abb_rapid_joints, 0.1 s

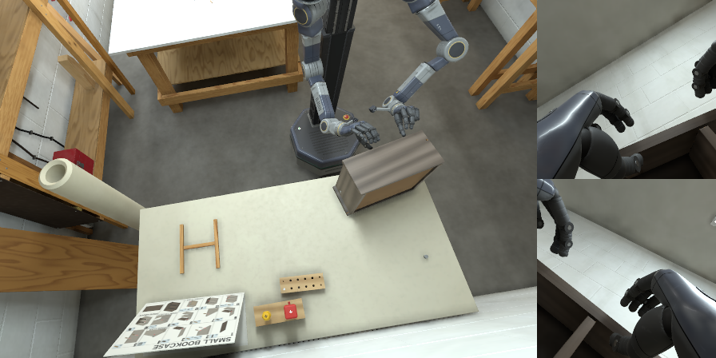R joints -36 9 37 69 149 -56 -162, 580 -85 1063, 95 31 -1, -6 19 98, 39, tips 15 20 124, 21 73 125, 4 74 125, -12 73 121, -27 74 109. L joints 32 51 -126 72 -87 -90 142, 558 59 1061, 97 -25 0, 0 1 -100, 38, tips 15 -21 124, 24 -74 126, 6 -74 125, -10 -41 63, -22 -40 55. Torso joints 688. Base. Camera 1052 -531 2031, -40 2 -91, 22 97 -8
T_ROB_R: MoveAbsJ [-35.8,8.6,37.5,69.3,148.6,-55.8,-162.2], vmax, fine, tool0;
T_ROB_R: g_MoveTo 38.7;
T_ROB_R: Set_thumb [15.1,19.8,124.4];
T_ROB_R: Set_index [20.8,73.3,125.4];
T_ROB_R: Set_middle [4.1,73.7,124.9];
T_ROB_R: Set_ring [-12.2,72.6,121.1];
T_ROB_R: Set_little [-27.5,74.4,109.1];
T_ROB_L: MoveAbsJ [31.9,51.1,-126.1,71.8,-87.0,-89.7,142.1], vmax, fine, tool0;
T_ROB_L: g_MoveTo 38.0;
T_ROB_L: Set_thumb [14.9,-20.6,124.3];
T_ROB_L: Set_index [23.5,-73.5,125.5];
T_ROB_L: Set_middle [5.9,-73.6,125.2];
T_ROB_L: Set_ring [-9.9,-40.8,62.5];
T_ROB_L: Set_little [-21.8,-39.9,55.3];
Set_torso [688.4];
Set_base [0.0,0.0,0.0];

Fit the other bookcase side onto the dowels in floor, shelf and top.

T_ROB_R: MoveAbsJ [-37.3,2.3,35.8,83.1,143.8,-40.4,-152.7], vmax, fine, tool0;
T_ROB_R: g_MoveTo 38.4;
T_ROB_R: Set_thumb [15.0,20.4,124.8];
T_ROB_R: Set_index [20.8,73.5,125.4];
T_ROB_R: Set_middle [4.1,74.0,124.9];
T_ROB_R: Set_ring [-12.2,73.3,121.1];
T_ROB_R: Set_little [-27.5,75.2,109.1];
T_ROB_L: MoveAbsJ [39.0,55.6,-128.4,85.8,-81.6,-81.7,134.9], vmax, fine, tool0;
T_ROB_L: g_MoveTo 38.7;
T_ROB_L: Set_thumb [15.1,-20.3,123.9];
T_ROB_L: Set_index [23.4,-74.2,125.1];
T_ROB_L: Set_middle [5.8,-74.2,124.9];
T_ROB_L: Set_ring [-9.9,-40.8,64.5];
T_ROB_L: Set_little [-21.6,-39.9,56.5];
Set_base [0.0,0.1,0.0];
